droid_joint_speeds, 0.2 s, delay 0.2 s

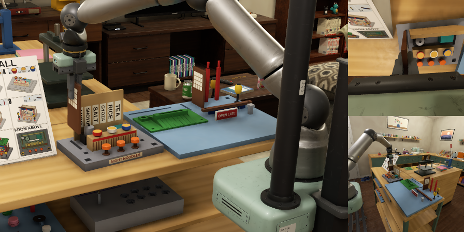R joints -30 43 15 70 -14 66 42, 553 393 184, 7 1 -100, 6 -100 0, 7. Torso joints 579. Base. Camera -898 950 701, 80 -49 -35, -51 -86 4

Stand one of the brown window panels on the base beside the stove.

[0.00, 0.02, -0.01, 0.05, -0.01, -0.08, 0.00, 1.00, -0.001, 0.000, 0.000, 0.00]
